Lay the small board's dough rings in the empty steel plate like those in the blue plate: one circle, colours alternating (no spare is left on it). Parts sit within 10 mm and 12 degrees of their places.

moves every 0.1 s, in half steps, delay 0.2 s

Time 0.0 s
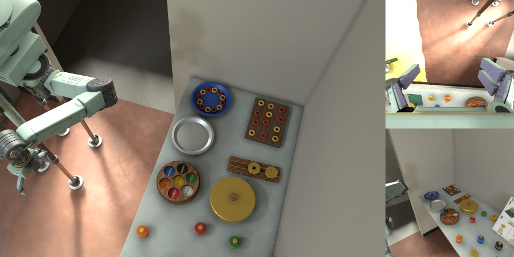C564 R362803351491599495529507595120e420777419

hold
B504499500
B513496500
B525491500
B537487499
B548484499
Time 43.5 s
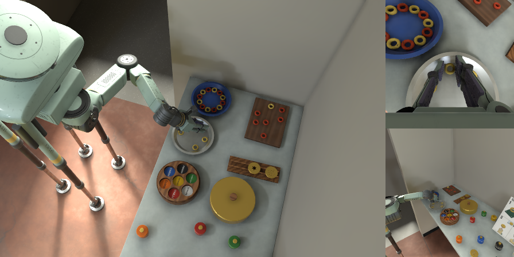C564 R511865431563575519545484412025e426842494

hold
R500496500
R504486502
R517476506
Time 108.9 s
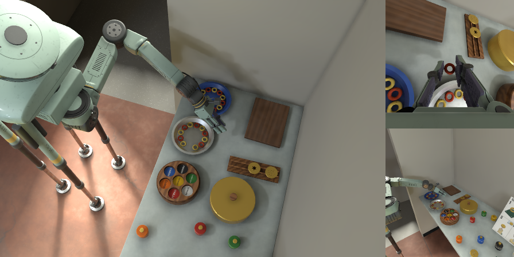C564 R529853423559570461473471408025e420791498

R403514458496536503500
R413514463496536503500
R430518469496534503500
R454518479496528503500
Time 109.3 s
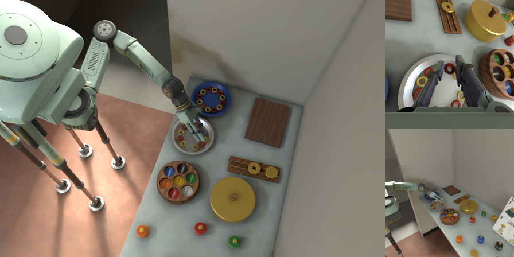C564 R508856414547570446451470418025e410798503

R477514488497520501500
R493508496
hold
hold
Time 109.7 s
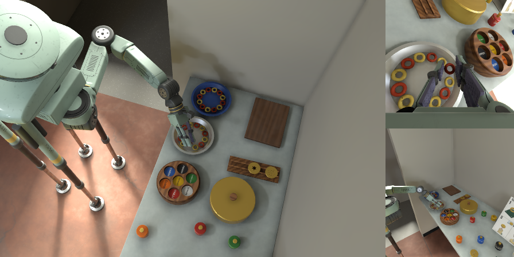C564 R497859410535569436436468430025e406808505

hold
R500516500
R501530498
R501528498
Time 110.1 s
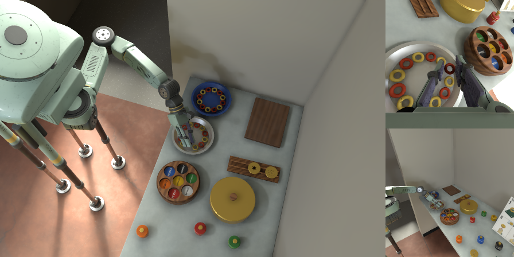C564 R497860409534569436435468431025e406809505

R500518500
R500508500
hold
hold
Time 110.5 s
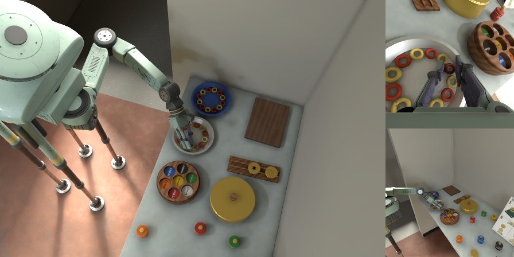C564 R497865409534569436435468431025e407811505

hold
hold
R500500500500500500507
hold
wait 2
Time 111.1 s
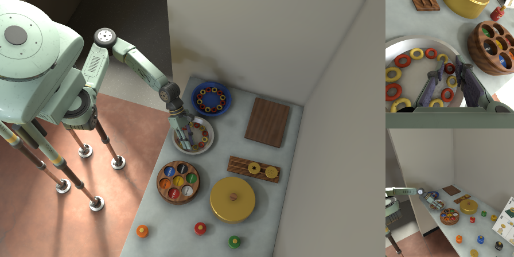C564 R497865409534569436435468431026e407811505

hold
R500490500
R500478500
R500456500
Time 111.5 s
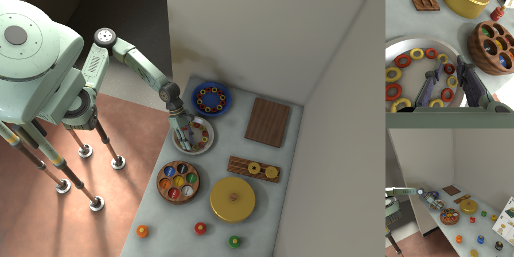C564 R497865409534569436435468431032e407811505

R500446500
R500462500
R500486500
hold
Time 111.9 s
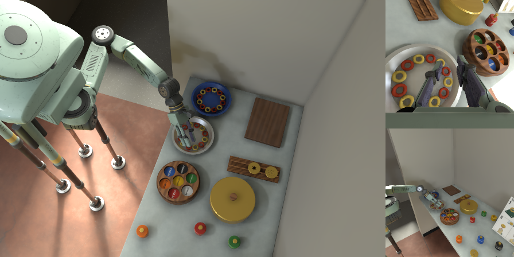C564 R497856409534569436435468431032e406808505

hold
R499486502500500500540
R499470506503496499540
R497452514506490496540
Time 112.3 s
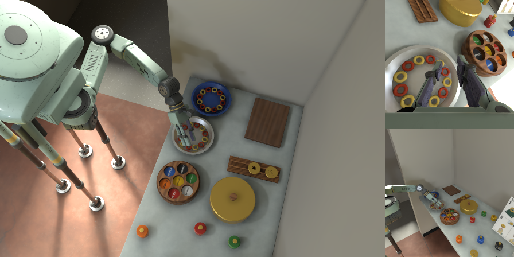C564 R497855409534569436435468431032e406807505

R495440522511484492540
R495436529513478491540
R496440530514476489540
R495440531514476489540
